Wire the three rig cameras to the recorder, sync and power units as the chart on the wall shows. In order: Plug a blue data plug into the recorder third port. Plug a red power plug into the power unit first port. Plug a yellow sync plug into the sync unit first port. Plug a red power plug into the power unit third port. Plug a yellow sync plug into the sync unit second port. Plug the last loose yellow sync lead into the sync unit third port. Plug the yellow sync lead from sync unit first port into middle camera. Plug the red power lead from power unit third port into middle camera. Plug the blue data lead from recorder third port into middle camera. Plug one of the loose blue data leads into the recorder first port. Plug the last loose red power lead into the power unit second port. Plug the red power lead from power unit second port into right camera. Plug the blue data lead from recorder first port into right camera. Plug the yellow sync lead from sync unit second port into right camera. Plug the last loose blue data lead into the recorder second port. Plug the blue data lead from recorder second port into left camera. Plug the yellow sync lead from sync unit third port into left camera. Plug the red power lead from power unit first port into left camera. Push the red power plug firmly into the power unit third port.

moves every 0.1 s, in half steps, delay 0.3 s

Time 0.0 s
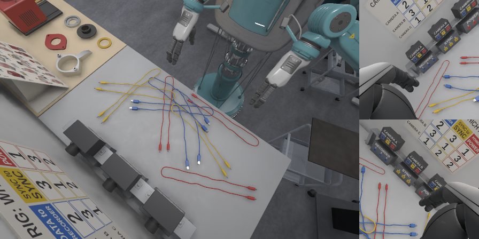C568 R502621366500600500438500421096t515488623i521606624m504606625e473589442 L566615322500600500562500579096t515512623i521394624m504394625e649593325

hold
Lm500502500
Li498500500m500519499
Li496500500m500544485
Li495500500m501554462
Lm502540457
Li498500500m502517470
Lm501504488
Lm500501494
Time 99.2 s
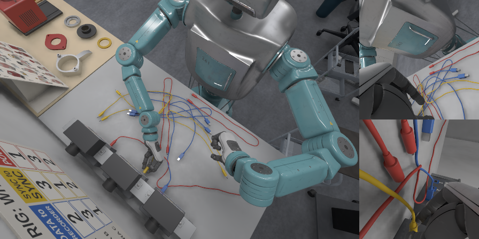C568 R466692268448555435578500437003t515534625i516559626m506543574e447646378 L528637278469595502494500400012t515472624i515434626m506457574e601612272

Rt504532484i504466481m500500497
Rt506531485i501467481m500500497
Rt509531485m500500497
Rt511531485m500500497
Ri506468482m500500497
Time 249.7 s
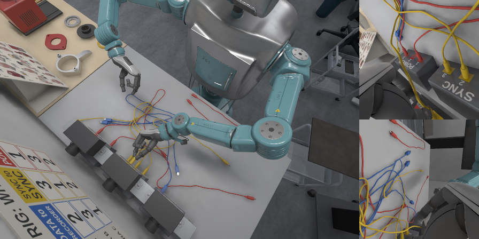C568 R447657344478572434595500468014t515526625i515567625m506544574e431621452 L460665278445523420572465441000t516461624i516445625m506455563e561609280

Lm500500503
L491500482m500500502
L490498480498498499500
L489498477e494492504
L488500474498500499500e494490504
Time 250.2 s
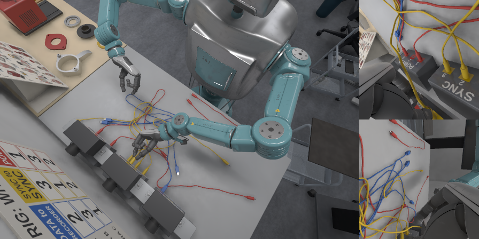C568 R446657344478572434595500468014t515526625i515567625m506544574e431621452 L459666278445523420572464441000t516462624i517445625m507456568e561609280

L488500479498500499500e496496503
L491500482e497502501
Le497502501
hold
hold
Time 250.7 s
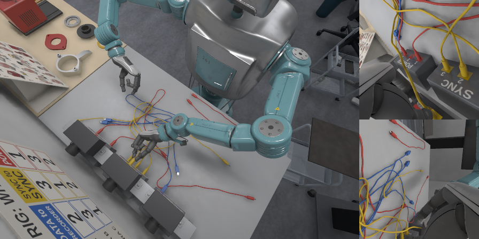C568 R447657345477572434595500468014t515526625i515567625m506544574e431621452 L459665277445523419572463441000t517462624i517445625m507456568e560607280

L494500488501498503500
L497500492504498506500
L499500497503498508500
L501500503503498508500
L501500503
Lt500492498m500500501
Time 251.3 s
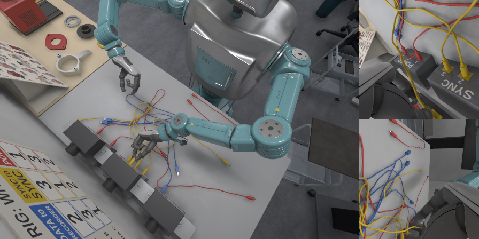C568 R446657344478572434595500468014t515526625i515567625m506544574e431621452 L459665277446523419573465441000t517462624i517445625m507456568e561608280

Lt500491498i501507498m500500499
Lm500500497
R497500501 Lm500500498
R480500515 Lt500495498i500503499m500500501
R460500532 Lt500502499i500497500
R439500549 Lt500507500i499493500m500500507
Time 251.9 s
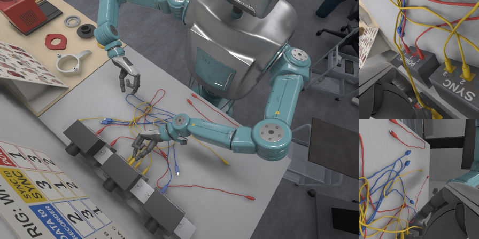C568 R446657344478572434595500468014t515526625i515567625m506544574e431621452 L459665277446522419575469441000t516462625i516445625m507456567e562610279

R426502558 Lt500507500i499493500
R426500558 Lm500500505
R439500549 L502500501500498500500
R464500529 L510494511502496501500
L517486526504490502500
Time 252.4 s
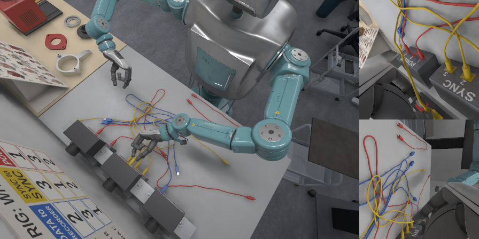C568 R434657354478572434595500468014t515526625i515567625m506544574e435618460 L459665277445522419574469441004t515467624i516439625m507456572e562610279

L521482534508478506500
R500500500500500500500 L521484539514468509500
L522488546517458510500e458508522
L524492551519450511500e445514532
L526500557520446514500e440530538
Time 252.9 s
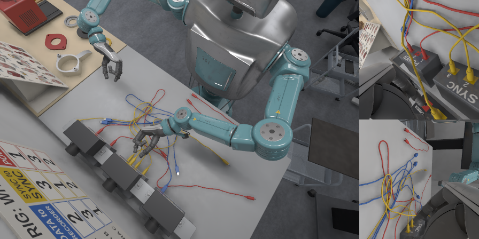C568 R426657360478572434595500468014t515526625i515567625m506544574e437616463 L463663282452524416580472447007t515469624i515437625m507456574e561610280

L524512558522444515500e437542545
L517526552522442515500e435550553
L511538547521444512500e442572557
L504548537521444512500e459600558
L499556526520444514500e472612564
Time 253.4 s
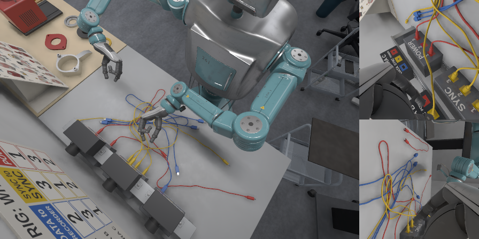C568 R426657361478572434595500468014t515526625i515567625m506544574e437616463 L470663295489537408598489483007t515469624i515437625m507456574e548616288

L492560512520446514500e477594567
L488560503519448511500
L486552493516454512500
L484544488515462511500
L484540483510476507500
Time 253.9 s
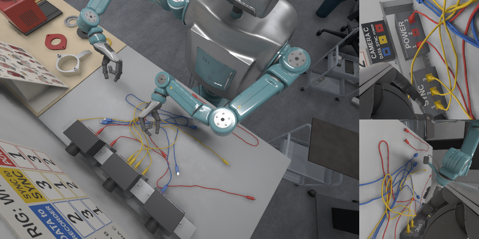C568 R426657361478572434595500468014t515526625i515567625m506544574e437616463 L473676304528556422594499534007t515469624i515437625m507456574e537639304

L485534484505488504500
L492520489501496503500
hold
L499500497500500500500
hold
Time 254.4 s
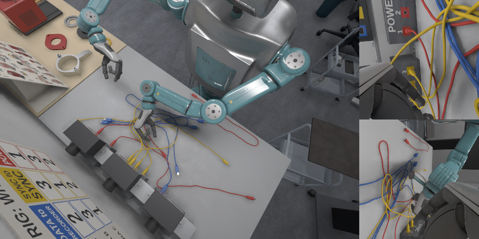C568 R426657361478572434595500468014t515526625i515567625m506544574e437616463 L469689302545566440580500560007t515469624i515437625m507456574e533645316

L500500500
L500502500
L504516497
L505530494
L505534494
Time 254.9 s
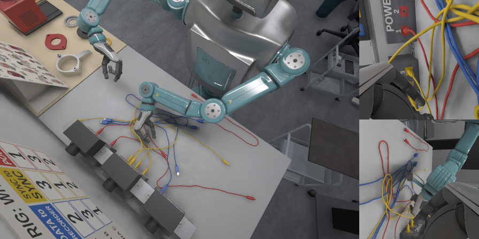C568 R426657361478572434595500468014t515526625i515567625m506544574e437616463 L469690302545567441579500561007t515469624i515437625m507456574e533645316

L504530495
L502522496
L501512498
hold
L500504500
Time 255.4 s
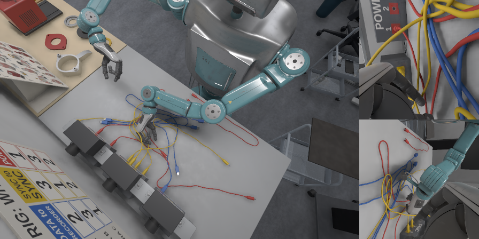C568 R426657361478572434595500468014t515526625i515567625m506544574e437616463 L470696301545567441579500561007t515469624i515437625m507456574e534648317

Lt501498500i500501500
Lt501493498i501506498m500500498
Lt502486496i502512496m500500497
Lt503480493i504519493m500500497
L502502501502500501500t502482493i503518493m500500497
Lm500500497
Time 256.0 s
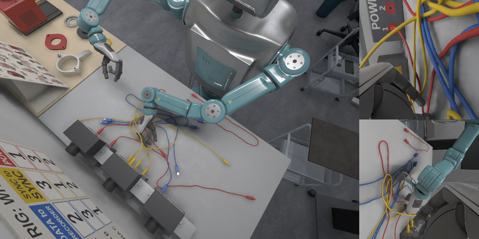C568 R426657361478572434595500468014t515526625i515567625m506544574e437616463 L470697300545567441579500561002t515465623i516439624m507456573e534649317

Lt502488495m500500497
Lt502487495i502514494m500500497
Lm500500497
Lt503486494m500500497
L500502500i503515493m500500497
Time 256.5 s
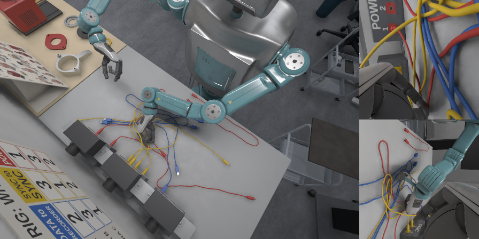C568 R426657361478572434595500468014t515526625i515567625m506544574e437616463 L470697300545567441579500561000t515456621i517447622m507456569e534649317

L498498513500502500500t503485494m500500497
L497494525500504500500m500499498
L495490538500514500500t502488496i502513495m500499498
R500500500 L495490544500522500500t502491497i502511496
L494492546500528500500t502488495i502514494
L495496538501524498500t500502502i499498502m499502512
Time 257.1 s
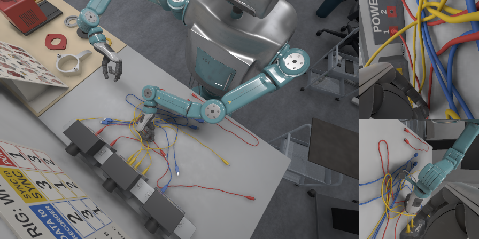C568 R426657360478572434595500468014t515526625i515567625m506544574e437616463 L470697303544567440580500560000t515456621i517447623m507456564e534649318

L498498519
L498500504500504500500t501501502i500500502
Lt501498501i501504500
Lt501499500i501505499m500499500
Lt502490497i502511496m500499498
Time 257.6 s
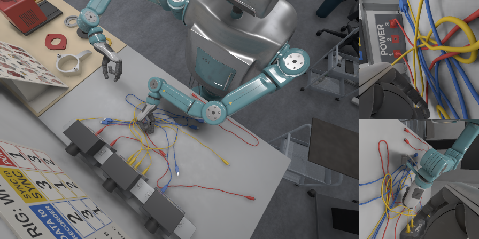C568 R426657360478572434595500468014t515526625i515567625m506544574e437616463 L468695312532567433590500543000t514458623i516445625m506457572e535650316

L500494496498498499500t501493497i501507497m500500499
L502486490496496498500t500503499i499498499
L503484484495494497500t500512500i498489500m500500501
L503488475493492497500t500513500i498488500
L505496471492492494500
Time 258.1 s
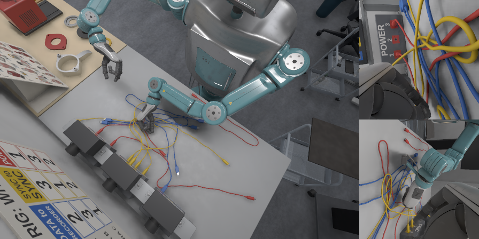C568 R426657360478572434595500468014t515526625i515567625m506544574e437616463 L468695312532567433590500543000t515458624i517447625m506456573e535650316

L505502471492492494500
L506510474493492497500
L505516476493490497500e501516516
L505522480493492497500
L504526486493494497500
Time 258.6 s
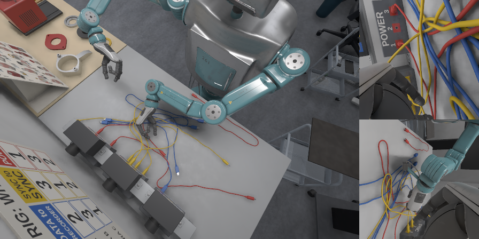C568 R426657360478572434595500468014t515526625i515567625m506544574e437616463 L469692305539561431587500549010t515471624i515436625m506456574e534648316

L509520482495492497500
L516510475498490499500
L522502468498490499500
L525500465498490499500
L522500468498488499500
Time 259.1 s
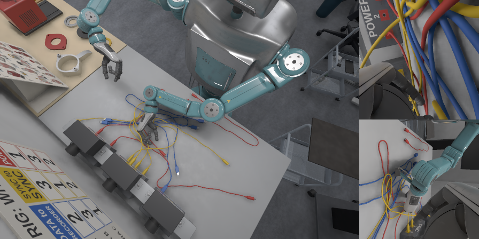C568 R426657360478572434595500468014t515526625i515567625m506544574e437616463 L471697300546556431583500556010t515471624i515435625m506456574e534651320

L519500474500488500500
L518500475500488500500
L517500477500488500500i500499501
L517500477501488498500
L517502477501490498500
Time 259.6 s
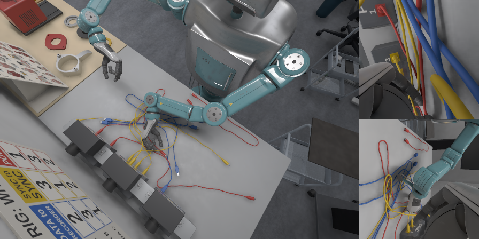C568 R426657361478572434595500468014t515526625i515567625m506544574e437616463 L477698292553555435577501564010t515471624i515435625m506456574e536652316

L512502484500492500500
L506500492
hold
Li500500499
Li500503499
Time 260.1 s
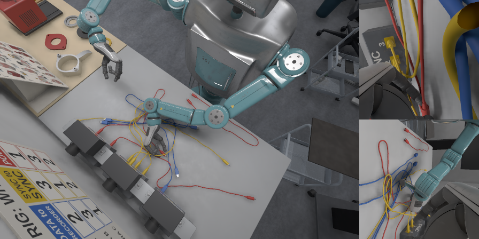C568 R426657360478572434595500468014t515526625i515567625m506544574e437616463 L481698287559555441570500571011t515471624i515435626m506456574e538652314

Lt500496501i500506500
Li500504500
Lt500496500i500505500
Lt501494500i501505500
Li501505500
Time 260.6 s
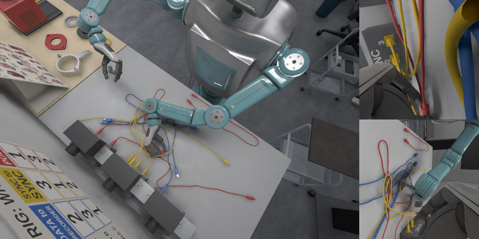C568 R426657360478572434595500468014t515526625i515567625m506544574e437616463 L481698287560555441570500571009t515471624i515437625m506456574e538652314

Lt500498499i500503499
L500502500t501487496i502514496m500500498
Lt502480493i504521492m500500497
Lt502483495i503517494m500500497
Lt502482493i502519492m500500497
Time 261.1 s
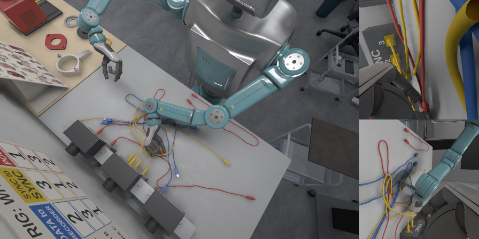C568 R426657360478572434595500468014t515526625i515567625m506544574e437616463 L481697287560555441570500571002t515466625i516442626m506456574e538652314

Lt503479493i501521491m500500497
Lt504477491i503524489m500500497
Lt504474490i505526488m500500497
Lt504474489m500500497
Lm500500497
